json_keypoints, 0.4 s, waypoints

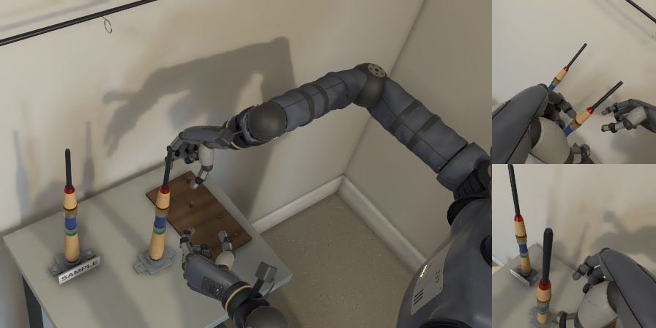R 640 -10 286, 10 38 -92, 96 -27 0, 34, tips 15 13 124, 15 80 125, 6 44 74, -10 40 66, -21 39 60. L 530 114 309, 37 -89 -25, -92 -38 0, 27, tips 15 -17 124, 15 -76 125, 6 -44 74, -10 -41 66, -22 -39 60. Camera 365 773 1303, 13 -65 -75, -90 -39 18
{"right": {"points": [627.0, -55.6, 396.6, 613.8, -2.8, 286.3, 665.2, -17.5, 286.1], "thumb": [15.2, 13.4, 124.4], "index": [14.7, 80.2, 125.1], "middle": [6.3, 43.7, 73.9], "ring": [-9.5, 39.9, 65.7], "little": [-21.2, 38.6, 59.6]}, "left": {"points": [485.7, 221.7, 339.6, 507.8, 105.3, 309.2, 551.8, 123.4, 309.2], "thumb": [15.0, -17.5, 124.1], "index": [15.1, -76.0, 125.1], "middle": [6.4, -43.9, 74.0], "ring": [-10.2, -40.6, 65.6], "little": [-21.7, -38.7, 60.0]}}

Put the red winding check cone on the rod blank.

{"right": {"points": [563.1, -95.3, 417.0, 549.3, -42.7, 306.7, 600.9, -57.3, 306.3], "thumb": [15.3, 13.5, 124.4], "index": [14.7, 80.2, 125.0], "middle": [6.3, 43.7, 74.0], "ring": [-9.6, 39.9, 65.4], "little": [-21.0, 38.6, 59.8]}, "left": {"points": [485.4, 221.8, 339.7, 507.8, 105.5, 309.2, 551.5, 123.5, 309.2], "thumb": [15.2, -16.9, 124.1], "index": [14.5, -75.9, 124.9], "middle": [6.4, -43.9, 74.2], "ring": [-10.2, -40.7, 65.7], "little": [-21.4, -38.7, 60.0]}}
